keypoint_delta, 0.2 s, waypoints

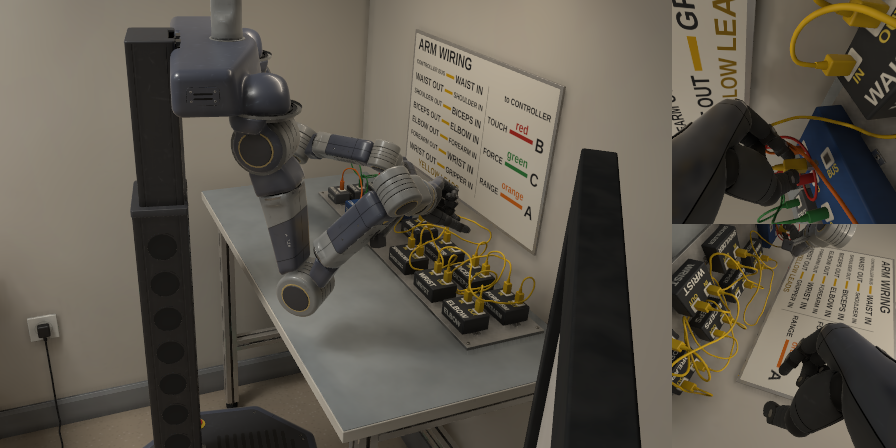R 261 586 1248, 83 53 17, -20 0 98, 19, tips 15 23 125, 16 71 125, 6 43 74, -10 40 66, -21 39 60. L 178 738 1767, -30 72 62, -89 2 -45, 2, tips 14 -33 124, 17 -56 126, 7 -45 63, -10 -43 56, -22 -42 51. Base. Camera 1637, 1 43 90, 100 -3 0

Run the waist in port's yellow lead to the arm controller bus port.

R500500500500500505502500496t500499499i500499500m500500500r500500500l500500500 L500500500504500502496500498t502489497i501513496m500500500r500500500l501501501
